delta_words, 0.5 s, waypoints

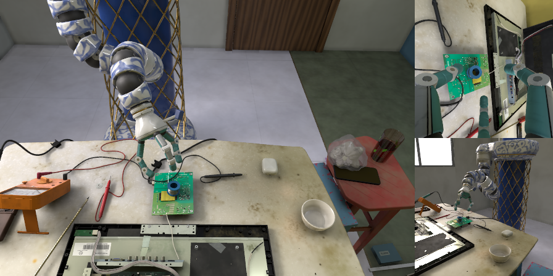R -97 635 490, 41 68 -61, -53 -37 -77, 84, tips 0 -51 147, 43 25 147, -43 25 147. Camera 749, 2 73 68, 100 -2 0

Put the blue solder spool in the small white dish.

R down 9 tipaway 0 open 1t500500500i500500500m500500500
